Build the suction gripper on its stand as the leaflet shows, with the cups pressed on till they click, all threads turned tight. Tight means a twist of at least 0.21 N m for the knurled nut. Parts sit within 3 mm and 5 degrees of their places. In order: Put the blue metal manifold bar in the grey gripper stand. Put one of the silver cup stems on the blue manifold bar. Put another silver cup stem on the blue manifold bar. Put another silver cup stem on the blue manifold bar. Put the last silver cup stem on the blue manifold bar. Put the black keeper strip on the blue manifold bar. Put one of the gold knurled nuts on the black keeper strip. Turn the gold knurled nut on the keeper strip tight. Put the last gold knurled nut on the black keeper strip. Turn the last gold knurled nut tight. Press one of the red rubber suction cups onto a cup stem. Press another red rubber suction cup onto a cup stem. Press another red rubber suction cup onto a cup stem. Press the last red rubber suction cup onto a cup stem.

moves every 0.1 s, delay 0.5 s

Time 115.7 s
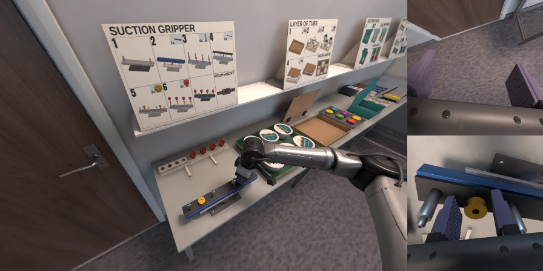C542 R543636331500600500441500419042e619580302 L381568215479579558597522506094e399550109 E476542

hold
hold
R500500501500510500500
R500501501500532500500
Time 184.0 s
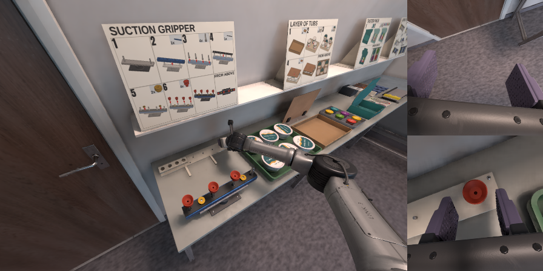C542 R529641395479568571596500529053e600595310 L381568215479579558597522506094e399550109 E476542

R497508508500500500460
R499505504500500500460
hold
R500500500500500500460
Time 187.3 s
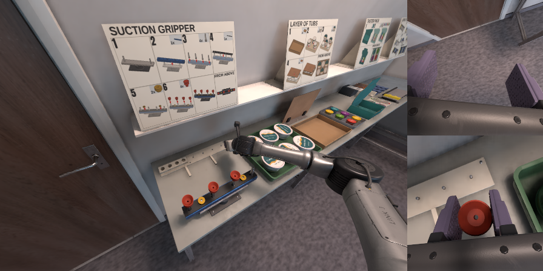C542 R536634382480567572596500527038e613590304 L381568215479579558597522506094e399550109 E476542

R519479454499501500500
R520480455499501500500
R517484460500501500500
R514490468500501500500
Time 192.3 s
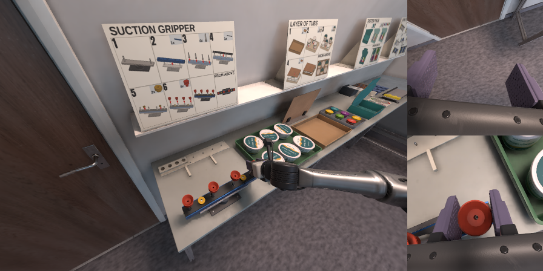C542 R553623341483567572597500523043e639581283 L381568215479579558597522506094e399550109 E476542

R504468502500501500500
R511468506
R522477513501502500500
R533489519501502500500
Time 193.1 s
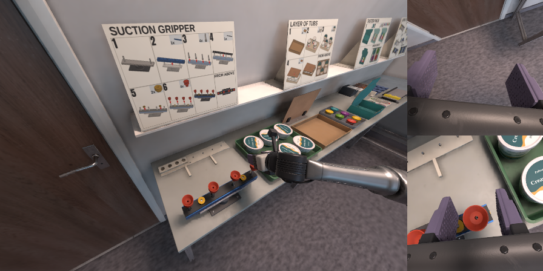C542 R555611342483567572597500523053e640578281 L381568215479579558597522506094e399550109 E476542

R533501518501503501500
R539500521501503500500
R534500519501503500500
R524500514501502500500
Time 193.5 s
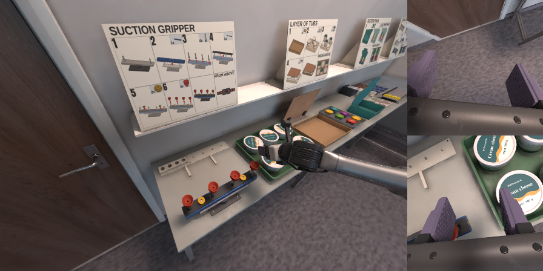C542 R569608350486566574598500520061e646575273 L381568215479579558597522506094e399550109 E476542

R511500507
hold
R500500500
hold
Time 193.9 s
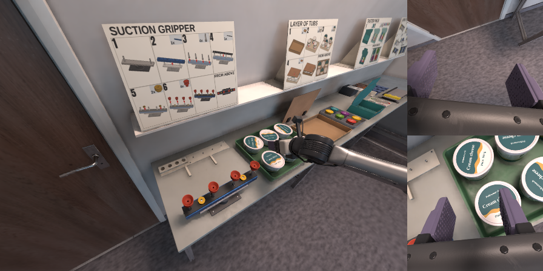C542 R583608358488565575599500516061e649574268 L381568215479579558597522506094e399550109 E476542

hold
hold
hold
hold
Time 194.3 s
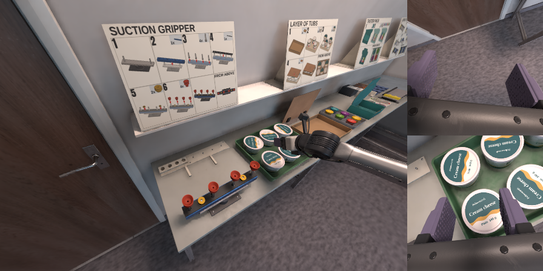C542 R589608362489564576599500514061e649573266 L381568215479579558597522506094e399550109 E476542

hold
hold
hold
hold
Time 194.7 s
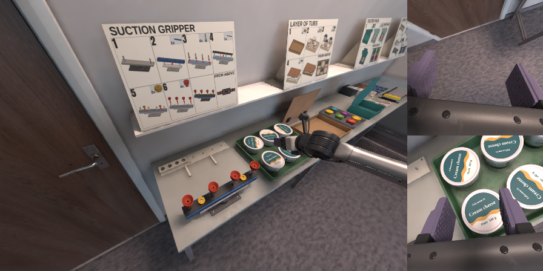C542 R590608362489564576599500514061e649573266 L381568215479579558597522506094e399550109 E476542

hold
hold
hold
hold
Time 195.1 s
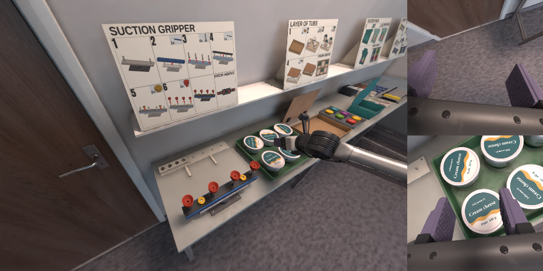C542 R590608362489564576599500514061e649573266 L381568215479579558597522506094e399550109 E476542

done
